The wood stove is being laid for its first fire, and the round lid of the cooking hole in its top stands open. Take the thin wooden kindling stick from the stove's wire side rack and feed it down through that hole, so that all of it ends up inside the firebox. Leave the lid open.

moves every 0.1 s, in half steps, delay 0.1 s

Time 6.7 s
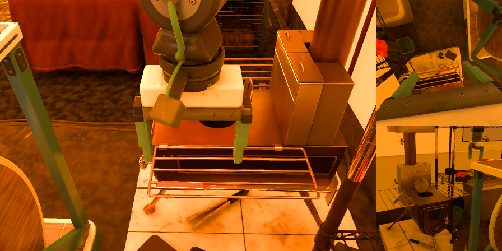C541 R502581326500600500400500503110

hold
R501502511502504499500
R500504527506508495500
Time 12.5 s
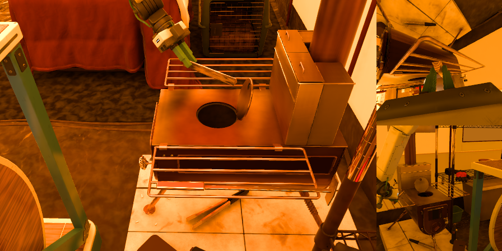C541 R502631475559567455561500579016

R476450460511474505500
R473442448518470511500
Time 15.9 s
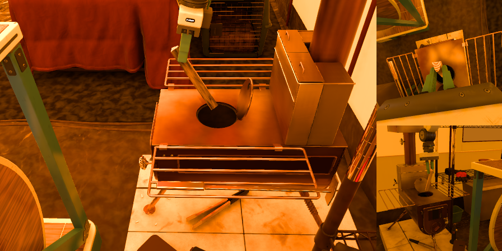C541 R496594418481598501503500600015

R518530501
R533550501
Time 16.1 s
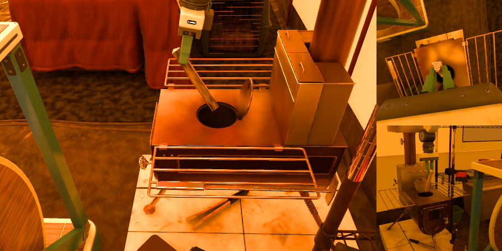C541 R498597418481598501503500600015

R543566502
R545580503499500498500
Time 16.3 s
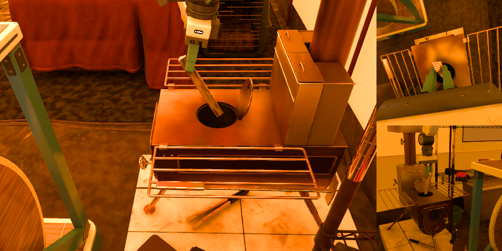C541 R502602419481598501503500600015

R543582502
R540582499501500496500
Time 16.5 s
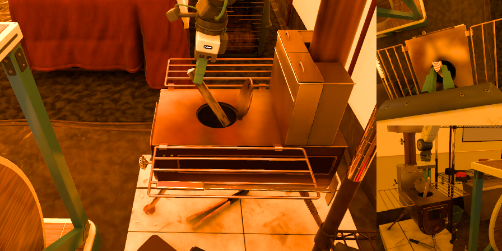C541 R507611419481598500503500600015

R536582498501500496500
R529580500499500496500
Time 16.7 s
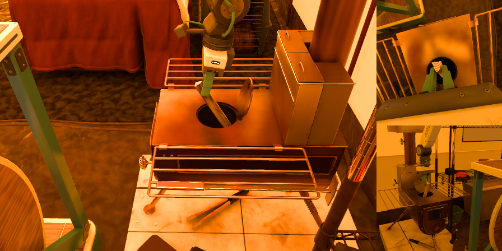C541 R511620419482598501503500600015

R521576500499500496500
R515572500501500496500
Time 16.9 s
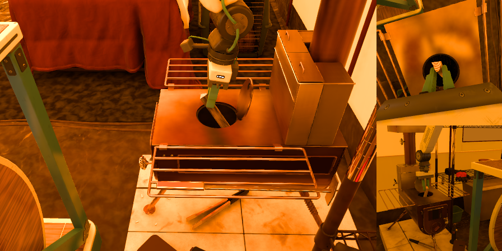C541 R514629419483599500503500600015

R508568500501500496500
R504560501
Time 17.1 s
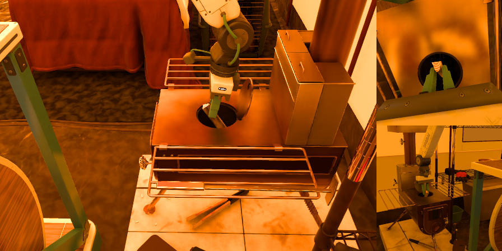C541 R515637419484599500503500600015

R500552500
R496544501501500498500
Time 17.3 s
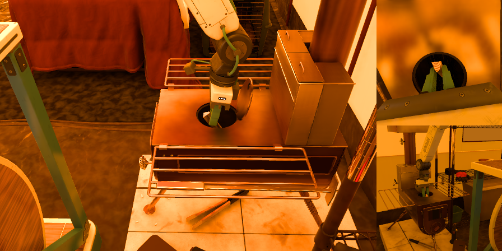C541 R515643419485599500503500600015

R494536500
R494524500
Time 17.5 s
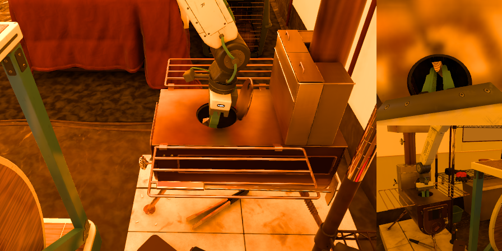C541 R515648419486599501503500600015

R496514499
hold
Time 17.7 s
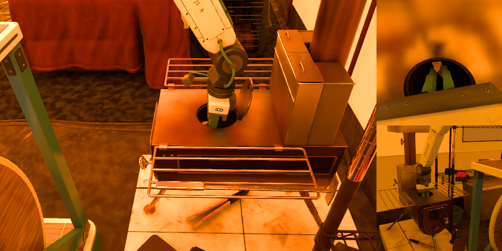C541 R514651419486599501503500600015

R500502500
hold
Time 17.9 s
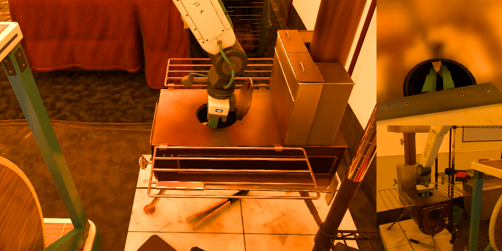C541 R514651419486599501503500600015

hold
R500498500500500500521
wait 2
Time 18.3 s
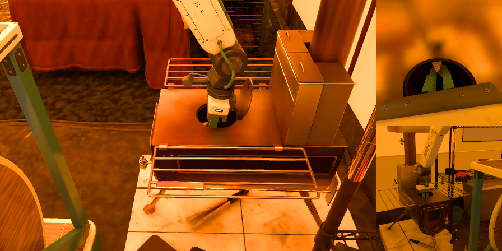C541 R514651419486599501503500600015

hold
hold
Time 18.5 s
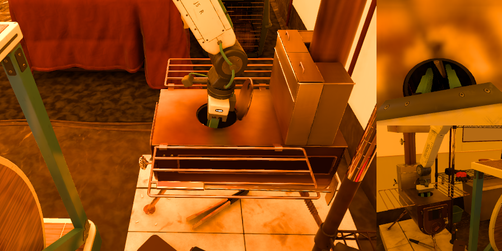C541 R514651419486599501503500600036

hold
R500498500
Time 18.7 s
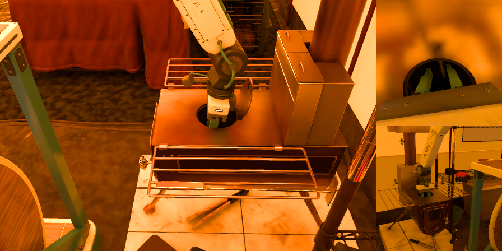C541 R514651419486599501503500600036

R500484500
R500466500
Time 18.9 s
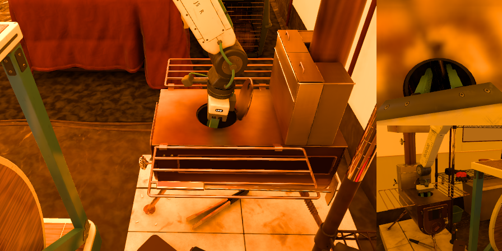C541 R514650419486599501503500600036

R502444501
R502428499500500500505
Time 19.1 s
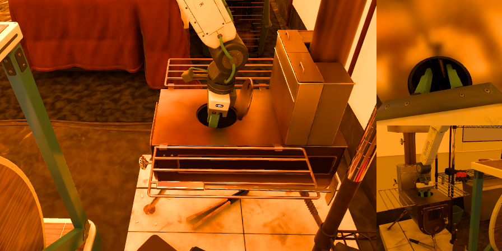C541 R514646419486599501503500600036

R504416499
R504410501500500500540
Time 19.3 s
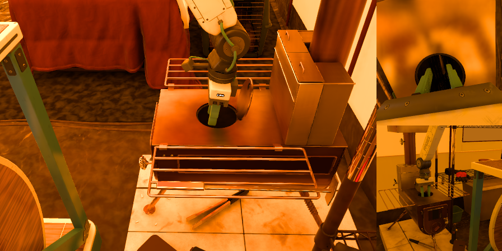C541 R515637418486599501503500600036

R504404501500500500540
R502404499500500500540
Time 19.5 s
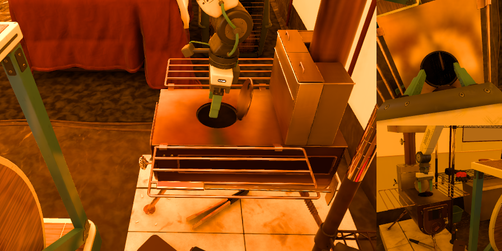C541 R515627419487599501503500600078

R502424499
R502450501
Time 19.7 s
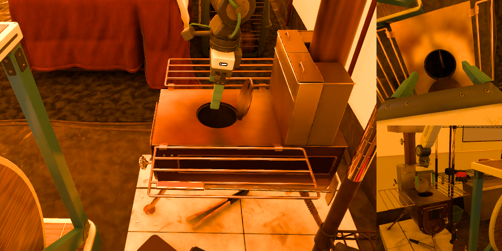C541 R516615419487599501503499600109

R502476501
hold
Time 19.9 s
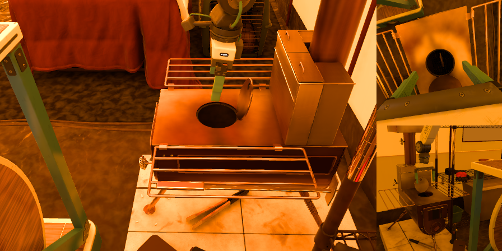C541 R516612419487599501503500600109

R500500500
hold
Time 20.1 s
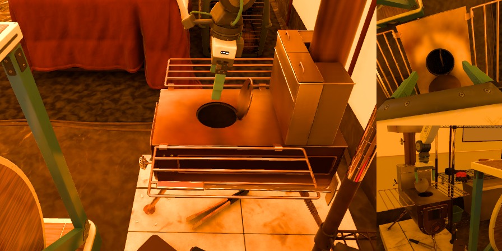C541 R516612419487599501503500600109

hold
hold
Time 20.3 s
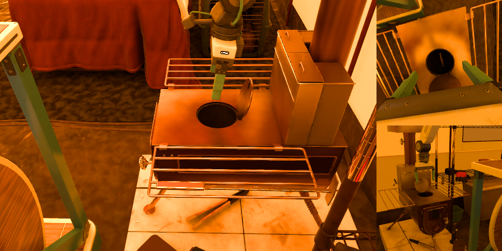C541 R516612419487599501503500600109

hold
hold
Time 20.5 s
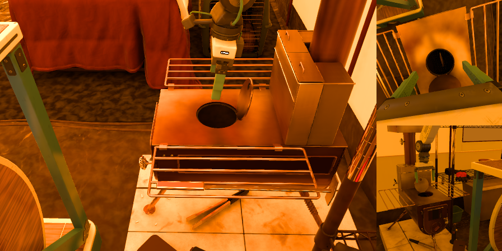C541 R516612419487599501503500600109

hold
hold
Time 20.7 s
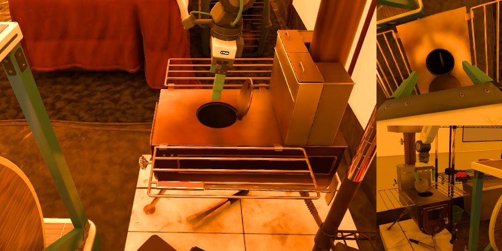C541 R516612419487599501503500600109

done
